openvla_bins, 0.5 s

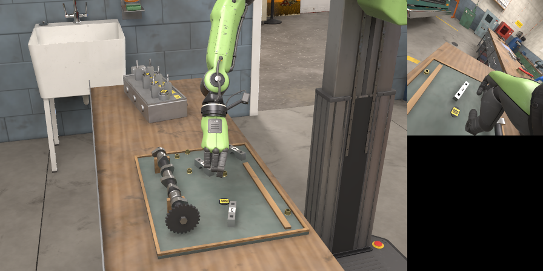R 39 91 1205, -1 90 44, -2 44 -90, 23, tips 17 21 107, 17 74 107, 6 44 74, -10 41 66. Base. Camera 1562, -1 -90 -43

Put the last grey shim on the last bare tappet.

136 130 131 128 130 124 61 128 128 128 128 128 128 128 128 128 128 128 128 128 128 128
